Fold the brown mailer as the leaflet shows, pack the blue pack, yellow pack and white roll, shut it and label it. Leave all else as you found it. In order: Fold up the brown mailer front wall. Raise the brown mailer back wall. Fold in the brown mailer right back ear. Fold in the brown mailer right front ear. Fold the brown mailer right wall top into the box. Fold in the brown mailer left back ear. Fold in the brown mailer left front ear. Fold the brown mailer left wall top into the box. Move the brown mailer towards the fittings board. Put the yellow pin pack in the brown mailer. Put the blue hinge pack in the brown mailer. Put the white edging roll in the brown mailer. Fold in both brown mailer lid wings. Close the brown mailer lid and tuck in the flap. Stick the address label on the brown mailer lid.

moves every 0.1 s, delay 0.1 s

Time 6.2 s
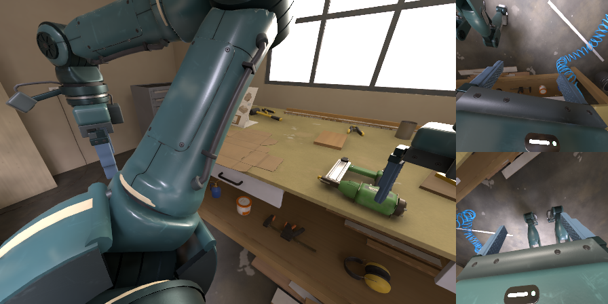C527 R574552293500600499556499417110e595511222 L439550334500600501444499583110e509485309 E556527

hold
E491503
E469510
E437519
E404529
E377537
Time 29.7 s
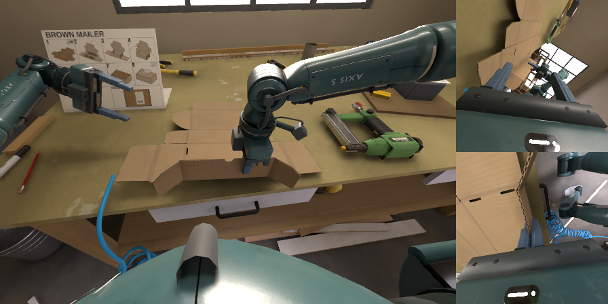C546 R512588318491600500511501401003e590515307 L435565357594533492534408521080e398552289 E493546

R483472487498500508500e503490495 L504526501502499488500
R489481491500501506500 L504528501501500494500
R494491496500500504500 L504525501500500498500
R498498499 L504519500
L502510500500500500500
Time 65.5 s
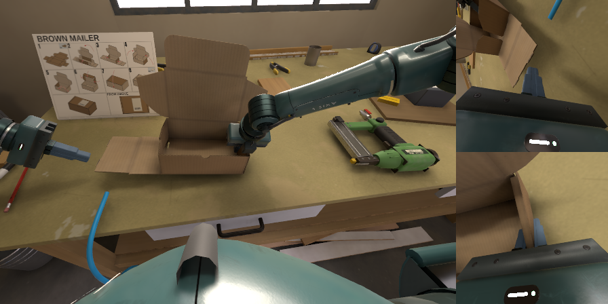C546 R511603350482590540598515510009e586519310 L409589330571568519440572466000e372561244 E493546

L521519507
L529507506
L531497507
L527482508
R500502501501500500500 L522469507502501501510
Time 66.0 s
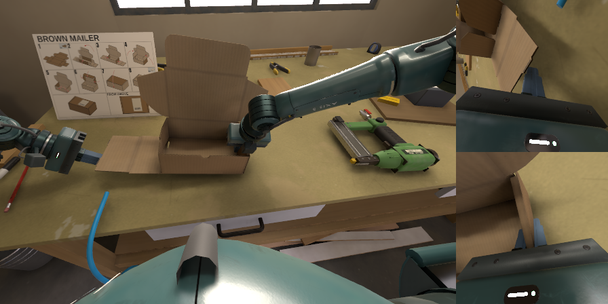C546 R511603350482590540598515510009e586519310 L420598334572567519441573465000e375567249 E493546

R499502501502500498500 L519466506505502505507
R499502500502500496500 L517469507509503509519
R499502500502500494500 L514475507511506515500
R499503500502500493500 L511478506513508520532
R499503500502500492500 L512479507513509521500
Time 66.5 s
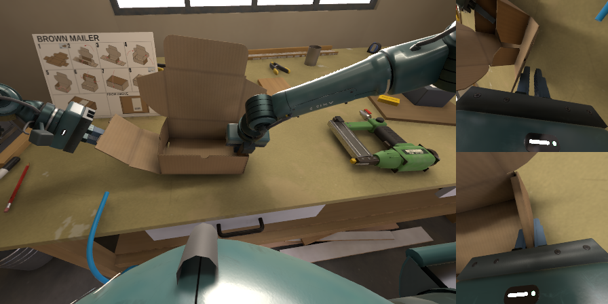C546 R511603350486590541599511510009e584518311 L430582338563574524430567477015e376563255 E493546

R500503500502500493500 L516479508512509521533
R500503501502500495500 L523482510510505522500
L527486510507500521521
L521492507504499513500
L512497504502499506500
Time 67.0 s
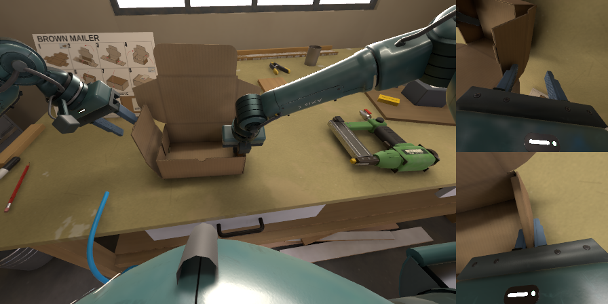C546 R511603350493591541599503510009e579517312 L440572342533588534407536497060e382558270 E493546

L511499503502499503500
L517498503503499504510
L521501504503498506500
L523504504503498508508
L523508505504498508500
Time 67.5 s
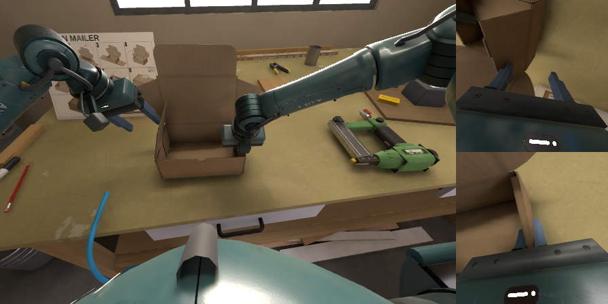C546 R511603350494591541600503510009e579517312 L449571344522589539403525496073e387556277 E493546

L522513504504498508508
L518519503503498508500
R500503500502499499500 L514524503502498508500
L509527501500498508500
L504527500499498509492
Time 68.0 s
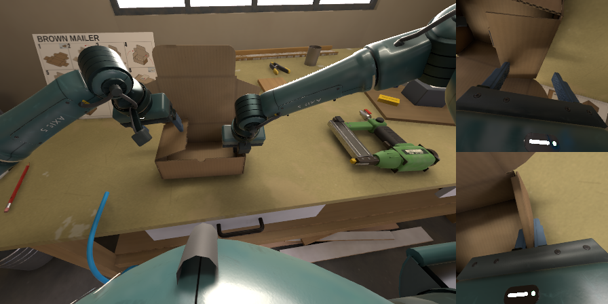C546 R511603350494591541600502510009e579517312 L459579346506589545401510493087e395558285 E493546

L500528499499498510500
L496528499499497512476
L492527499498496514500
L489524499497496515475e509499507
L490518500498498511500e505496505
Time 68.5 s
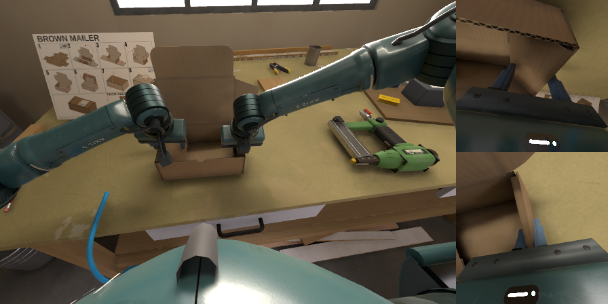C546 R511603350495591541600501510009e578516312 L458594345485589543401489488061e401561288 E493546

L492510501499499507480
L493504500
L493502499499499501490
L493502499499499501490
L492501500499499501490
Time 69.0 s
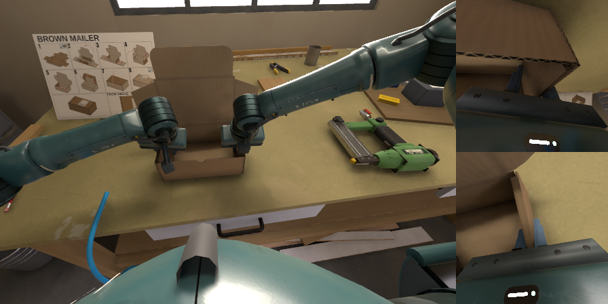C546 R511603350496591541600500510009e578516312 L455598345475587542403479486034e401560289 E493546

L494501500499500500490
L495501500500500499490
L498501500500500498490
L498501501500500497490
L498501501500501495491
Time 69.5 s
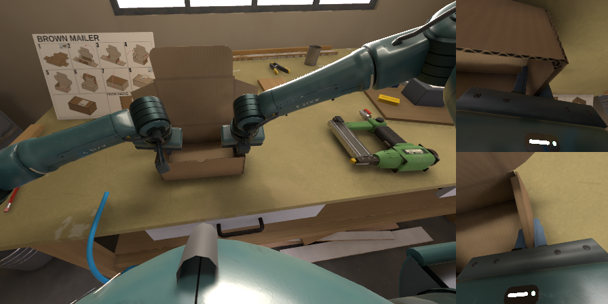C546 R511603350495591541599501510009e578516312 L453598345480588542402484487017e398560287 E493546

L498501501501501494492
L498502501501500495493
L498502501501500496494
L497501501500500499495
L497500501500500501495
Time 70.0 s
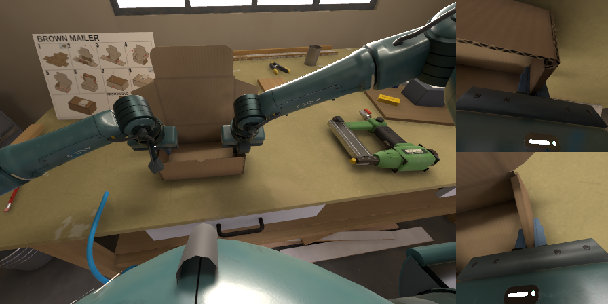C546 R510603350495591541599501510009e578516312 L454598345494590544401498490009e394561283 E493546

hold
hold
L498503501500501501507
L498506502500501500500
L498510502500501500500
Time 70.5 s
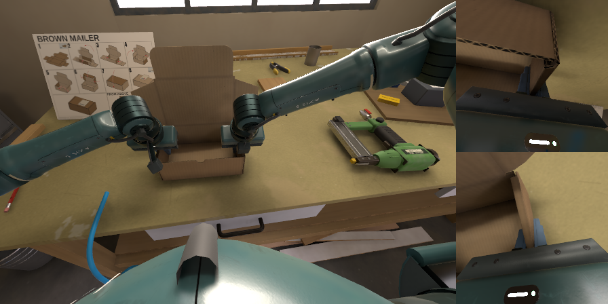C546 R510603350496591541600500510009e578516312 L454598345495590544400499490009e394561282 E493546

L498512502500501500500
L498515502500501500507
L498517502499501501500
L498517501
L498517501
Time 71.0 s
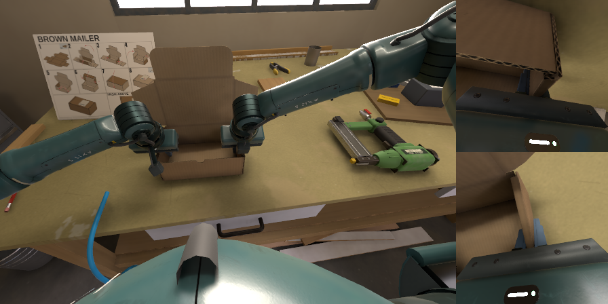C546 R510603350496591541600500510009e578516313 L454601346495590544400499491010e393562282 E493546

L498517501
L498517501
hold
hold
hold
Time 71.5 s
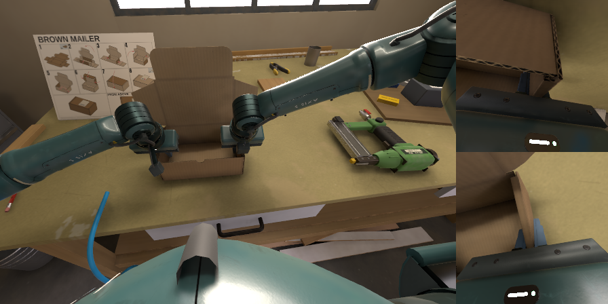C546 R510603350496591541600500510009e577517313 L454602346495590544400499491010e393563282 E493546

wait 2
R501502502502500502500 L498512502500501500490
R501502502502500502517 L498508502
R501502502502501502500 L498505502
R501502502 L498502502
R502500501
